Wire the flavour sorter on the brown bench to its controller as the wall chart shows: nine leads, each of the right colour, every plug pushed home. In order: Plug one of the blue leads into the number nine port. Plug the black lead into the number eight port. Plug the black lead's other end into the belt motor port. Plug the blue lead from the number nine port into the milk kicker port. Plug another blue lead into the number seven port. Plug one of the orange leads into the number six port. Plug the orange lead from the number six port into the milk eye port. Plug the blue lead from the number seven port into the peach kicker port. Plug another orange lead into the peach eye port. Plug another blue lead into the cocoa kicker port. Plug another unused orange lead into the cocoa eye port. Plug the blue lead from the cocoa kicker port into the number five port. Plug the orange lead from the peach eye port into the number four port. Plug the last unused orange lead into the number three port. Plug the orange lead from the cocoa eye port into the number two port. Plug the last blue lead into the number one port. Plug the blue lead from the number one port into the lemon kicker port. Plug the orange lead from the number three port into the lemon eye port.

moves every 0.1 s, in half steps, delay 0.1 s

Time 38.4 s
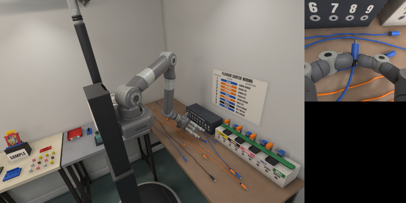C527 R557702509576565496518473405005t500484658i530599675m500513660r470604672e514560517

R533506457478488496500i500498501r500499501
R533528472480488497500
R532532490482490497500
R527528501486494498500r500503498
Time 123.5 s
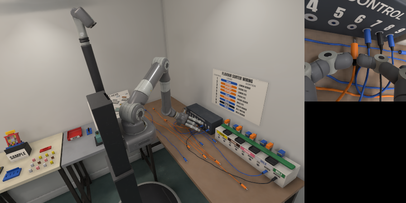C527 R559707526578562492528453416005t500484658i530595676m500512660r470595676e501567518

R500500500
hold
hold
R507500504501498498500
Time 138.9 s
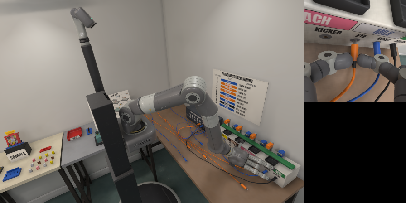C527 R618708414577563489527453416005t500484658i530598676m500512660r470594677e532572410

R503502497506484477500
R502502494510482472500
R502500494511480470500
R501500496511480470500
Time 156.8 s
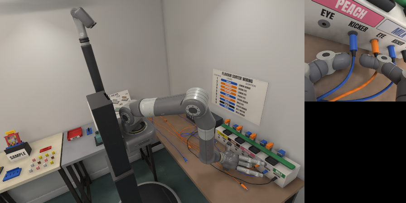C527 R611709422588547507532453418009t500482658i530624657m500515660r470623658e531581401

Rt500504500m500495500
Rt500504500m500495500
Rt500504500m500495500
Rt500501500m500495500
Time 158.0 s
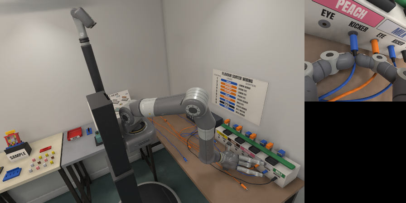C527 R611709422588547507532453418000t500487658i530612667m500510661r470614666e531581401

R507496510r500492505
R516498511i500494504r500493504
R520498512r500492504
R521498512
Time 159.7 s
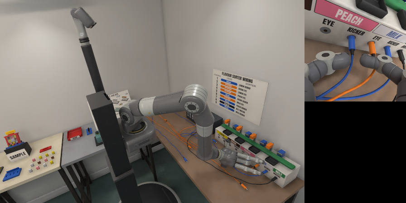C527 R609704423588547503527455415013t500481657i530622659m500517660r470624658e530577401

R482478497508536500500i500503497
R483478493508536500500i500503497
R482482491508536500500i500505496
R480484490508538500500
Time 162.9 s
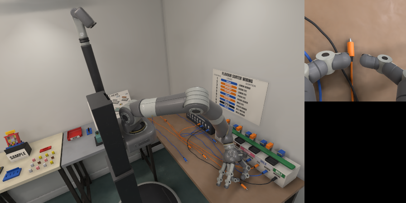C527 R591711395512576436407485466013t500481658i530623659m500517660r470624657e533581404

R505522489512498501500i500502498
R502516494506500502500t500502500i500501499m500497499r500499501
R500508500502502501500i500502498m500498500r500501499
R492502500500510500500t500502499i500502498m500497498r500499501
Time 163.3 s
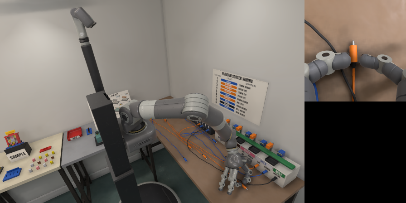C527 R592715393511580442408486463011t500482657i530622660m500516660r470624658e530585397

R485500496500516500500t500499500i500503497m500500501r500501499
R483500493498520499500t500502499i500502498m500497499r500498501
R483500495496522499500t500504498i500498501m500494497r500494505
R483500495494520498500t500500501i500504497m500501501r500501499
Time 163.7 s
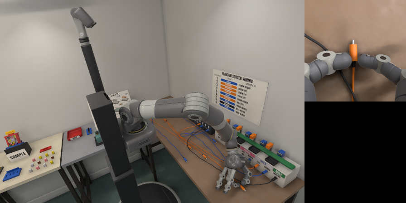C527 R589715392504580440404486475008t500483657i530621661m500514659r470623658e531585398

R483498495494520500500t500500501i500503497m500502502e507506510
R483498495494520500500i500507494m500503502
R485502496490518499500t500500501m500501501
R490504497481510501500
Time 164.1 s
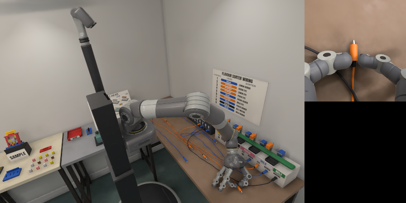C527 R585715390495577436401487491008t500483658i530621660m500515660r470624657e533586401

R497506503474502503500
R499506504481498503500
hold
Rt500500499
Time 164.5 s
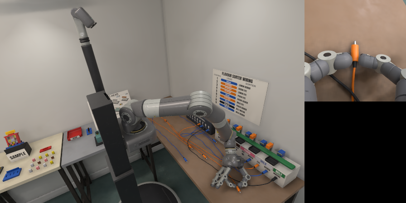C527 R584716390493567426401485495009t500483658i530625657m500515660r470624657e539590410

hold
Rt500505500m500494500
hold
Rm500494499
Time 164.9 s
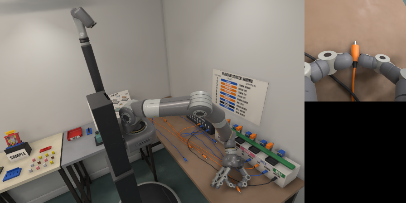C527 R584716390493567426401485495005t500484658i530625657m500513661r470624657e539590410

Rt500502499i500499500m500495497r500499501
Rt500505496i500496503m500490494r500494505
Rt500507495i500493506m500487492r500493506
R500502500i500492506r500492506
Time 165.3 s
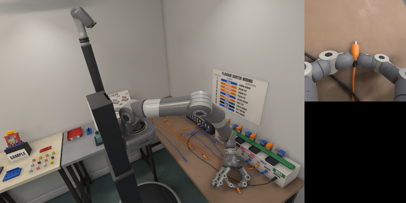C527 R584716390493567426401484495005t500485659i530622659m500513661r470621660e539590410

Ri500492506r500492506
Ri500492506r500492506
Ri500492505r500492505
Ri500492505r500492505
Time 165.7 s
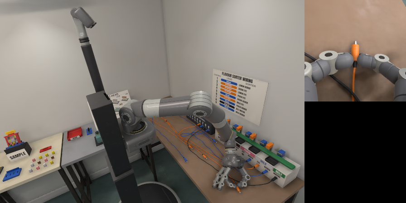C527 R584716390493567426401484495005t500485658i530612667m500513661r470616664e539590410

Ri500492505r500492505
Ri500492505r500492505
R500496500i500492505r500492505
R500488500
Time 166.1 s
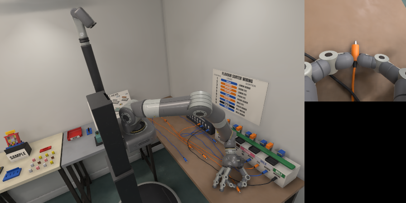C527 R584716390493567426402483495005t500485658i530602673m500513661r470613665e539590410

R503478503499496498500i500496502r500492505
R505468512498490499500i500498500r500492505e492472500
R507464519498482501500t500506497i500499500m500490495r500493504e491468502
R507468521495472503500t500504498i500498500m500493496r500493504e493470504
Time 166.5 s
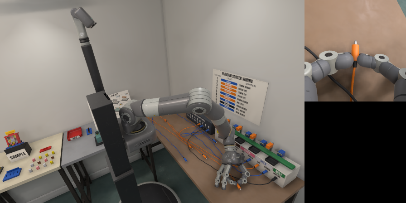C527 R585710392497567426402484489005t500485658i530597676m500513661r470604672e538586411

R508474525495466505500i500501500r500495503
R508476525493466504500m500492496
R508478525493466504500t500505497i500501500m500491495r500498501
R509480526495466505500t500506497i500498500m500490495r500498501e492480500
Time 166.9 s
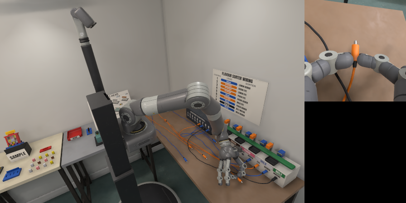C527 R587704397514563424408480466005t500485659i530598675m500513661r470598675e536579412

R509482527495466505500t500505497m500491495r500497501e491482495
R509484527495466505500t500506497i500498500m500490495
R510486530495464505500t500506496m500489494
R508488529493464504500t500507496m500488493
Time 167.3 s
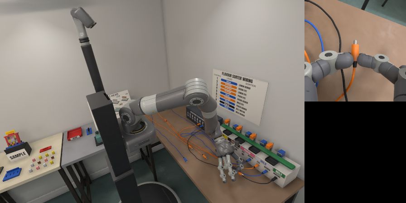C527 R589701403531561428421474444005t500485659i530595676m500513661r470595676e535575412

R509488527493466502500t500508495m500487492e493490494
R510492530495466503500i500500501
R510496530495466505500
R510498532495464505500m500487493
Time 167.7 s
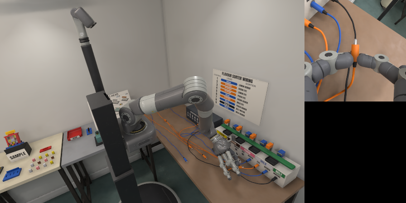C527 R592698410548559435439469427004t500485659i530595676m500513661r470595676e533572412

R512498532495464505500e493496488
R510500530495466505500
R510504530495466503500
R512506530495464503500
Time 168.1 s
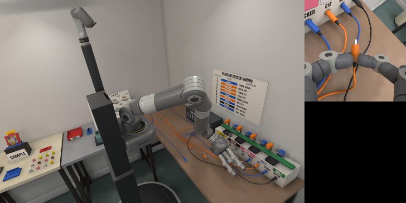C527 R595698417562558447462463415004t500485659i530595677m500513661r470595676e532571411

R511508528496464505500
R511510526495464505500e493504481
R511512526495466505500e493508481
R511516528495466505500
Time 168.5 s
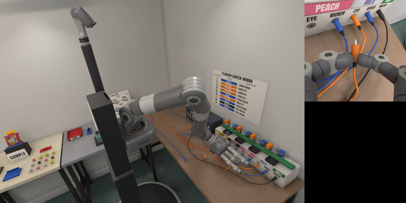C527 R598700424572559463487458410004t500485659i530595677m500513661r470595676e531572408

R511516526497464503500
R510518524497464503500
R511522522495464505500
R511524520495464505500
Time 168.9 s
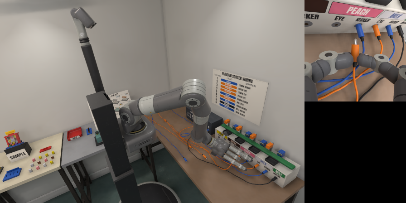C527 R600704430578560480513455412004t500485659i530595677m500513661r470595676e531573406

R508518515497474503500
R505508505499488502500
hold
Rt500506496m500491495
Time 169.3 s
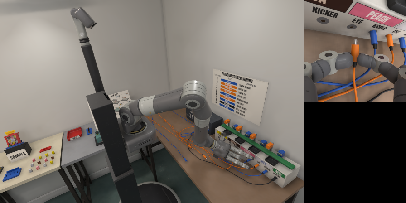C527 R602708433579561491527453416004t500485659i530595677m500513661r470595676e531574405

Rt500504497m500493496
Ri500502499r500502499
Ri500504498r500504499
Rr500504498
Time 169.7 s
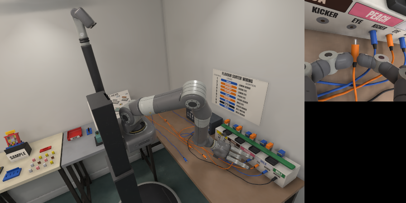C527 R602707433579561491527453416005t500484659i530595676m500513661r470595676e530574404

R498500499
R480498497504506501500i500502499r500502499
R458498493508512500500
R448498492511514499500
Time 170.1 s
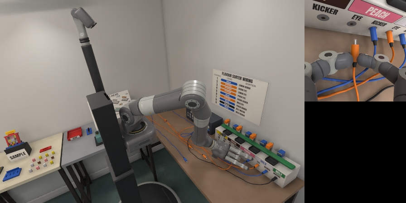C527 R599707433578562490525455414005t500484659i530599675m500513661r470600674e530574404

R448498492510514501500t500505497r500499500
R448498492510514501500t500506496i500498501m500491495r500497501e485504471
R448498494510516501500t500505497i500497501m500492496r500496502
R446498493512516501500i500496501m500493496r500497502
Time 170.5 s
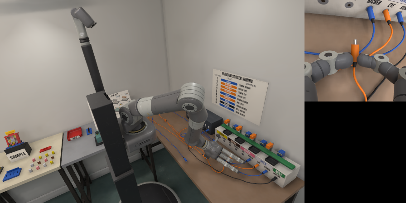C527 R587707431576563487515462409005t500484659i530598675m500513661r470598674e527574398

R448498494511514499500i500499500
R448498492511514499500r500501500
R448498492510516501500i500502499
R448498492510516501500r500501499
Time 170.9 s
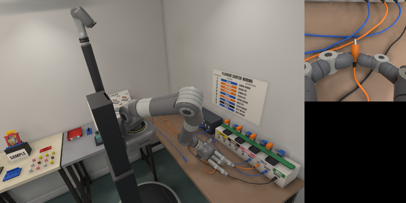C527 R576706429575564483504470405005t500484659i530596675m500513661r470597676e524575393

R448498492510514501500
R446498491510514501500i500501500e478514467
R446498491510516501500i500502500r500502499
R450498492511516499500
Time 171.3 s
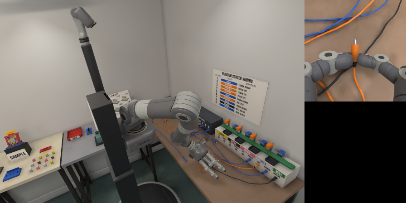C527 R564706427572567480493478403005t500484659i530598675m500513661r470597675e519577387

R464500494508510500500
R482502497504506501500
hold
Ri500500499
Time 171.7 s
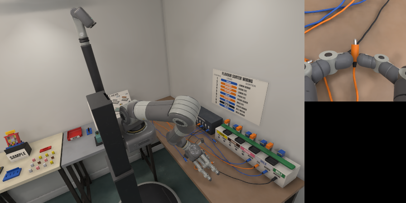C527 R557706426570568479486483402005t500484659i530599675m500513661r470599674e516579382

Rr500501499
hold
R502498499
R513498497501502504500
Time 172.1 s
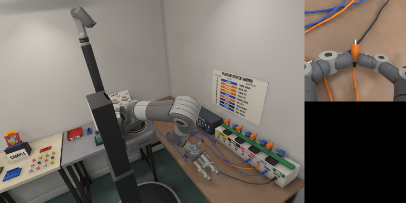C527 R557706426570568478486483402005t500484659i530599674m500513661r470599674e517580382

R526500495504508509500
R538500492506510514500r500500501
R544498490510512517500t500506496i500498501m500491495r500498502
R546498490509514519500i500497502m500490495r500496502
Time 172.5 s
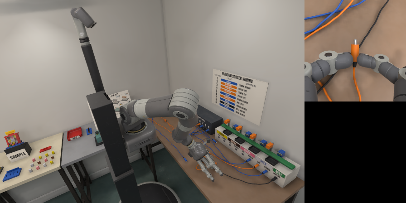C527 R564706424564574477482485403005t500484659i530599674m500513661r470600674e517573386

R548500491509514519500t500507496m500489494
R550514491509514519500t500508495i500497502m500488493r500497501
R548530491509514519500e518500524
R544538492508512517500e522514517
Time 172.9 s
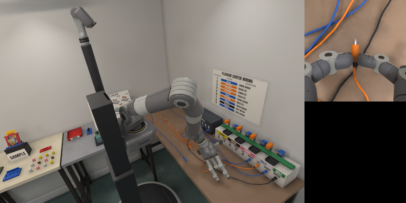C527 R574708422550583476473489404004t500485659i530596676m500513661r470596676e518565393

R537538494508510515500e524516517
R522526496506506510500e516514509
R507516498t500507496m500489494
R501514496t500503499m500495498r500496502
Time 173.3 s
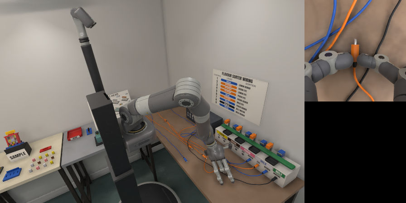C527 R580715421540589476467489406005t500485659i530595676m500513661r470601673e523568398

R499510496t500499500m500501500r500496502
Rt500498500m500502500
Rt500496500m500504500
Rt500495500m500504500
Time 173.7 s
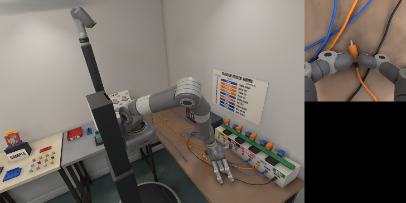C527 R580715421539589475467488406007t500483659i530595676m500514662r470601673e524568399

Ri500512494m500505499r500508496
Rt500498499i500519490m500503499r500510495
Ri500518489m500501499r500517490
Ri500513490r500513490
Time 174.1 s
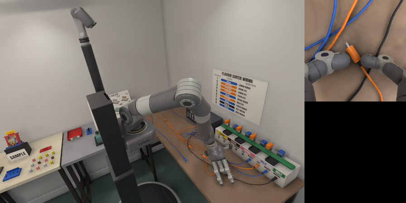C527 R581716421539589475468488406016t500480658i530609669m500519661r470610668e524569398

Ri500510492r500513489
Ri500510492r500507494
R498500499501500498500r500504497
R498500499494500490500r500505495
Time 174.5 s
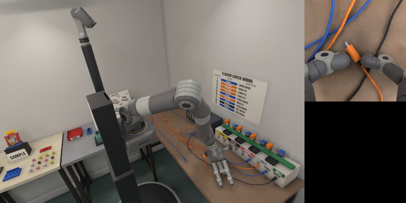C527 R580716421540588477468490406015t500480658i530622659m500518661r470622660e523569396

R496500501489500480500r500502498
R496500501486498475500i500501499
R498500501485498473500r500501499
R498500501485500473500
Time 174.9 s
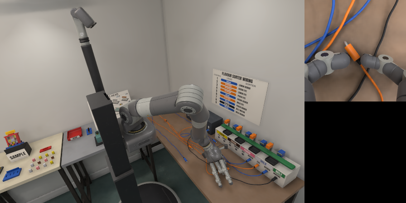C527 R580716420553580470467487407015t500480658i530624657m500518661r470624657e524574395

R496500501484500475500
R496500501488500482500
hold
R500502500499500498500
